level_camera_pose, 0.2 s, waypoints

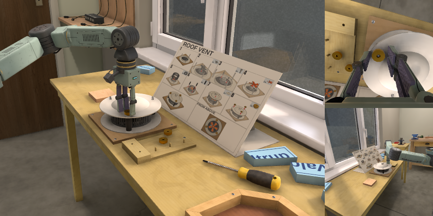R -115 466 1056, 0 100 0, -69 0 73, 39. Base. Camera 568, 0 40 92, 100 -1 0
R471617514500600500431500573039 B500500500

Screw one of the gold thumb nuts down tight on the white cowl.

R473612514500600500424500565039
